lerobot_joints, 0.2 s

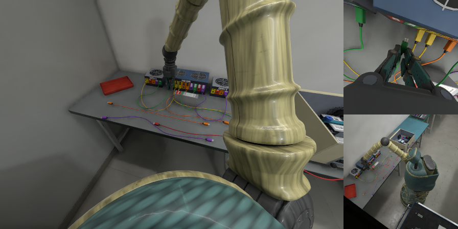R joints 144 9 -6 99 -5 -45 37, 760 -347 71, -1 0 -100, -68 -73 0, 12. Torso joints 478. Base. Head -27 46. Camera 122 -37 527, 61 -31 -72, -45 -89 0
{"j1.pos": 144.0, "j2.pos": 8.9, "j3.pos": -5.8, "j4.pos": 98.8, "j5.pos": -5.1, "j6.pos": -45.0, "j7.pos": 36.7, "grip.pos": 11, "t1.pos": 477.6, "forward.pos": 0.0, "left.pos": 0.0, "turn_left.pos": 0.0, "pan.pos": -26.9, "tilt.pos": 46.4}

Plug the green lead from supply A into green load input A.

{"j1.pos": 142.9, "j2.pos": 9.2, "j3.pos": -6.0, "j4.pos": 98.1, "j5.pos": -5.2, "j6.pos": -44.3, "j7.pos": 36.4, "grip.pos": 0, "t1.pos": 477.7, "forward.pos": 0.0, "left.pos": 0.0, "turn_left.pos": 0.0, "pan.pos": -26.7, "tilt.pos": 46.4}
